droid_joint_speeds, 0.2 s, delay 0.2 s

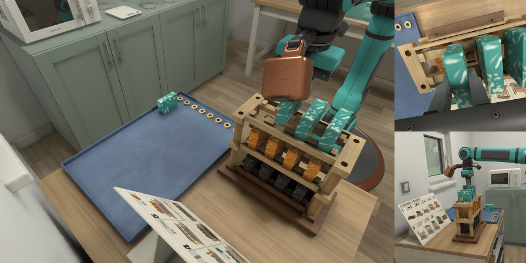R joints 2 5 77 0 98 -6, 702 -26 1121, 0 0 -100, -7 100 0, 25. Camera 1153 128 1436, -50 -51 -70, -71 71 -1

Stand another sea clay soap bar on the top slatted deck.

[0.00, -0.01, 0.10, 0.00, -0.08, 0.00, 0.99]
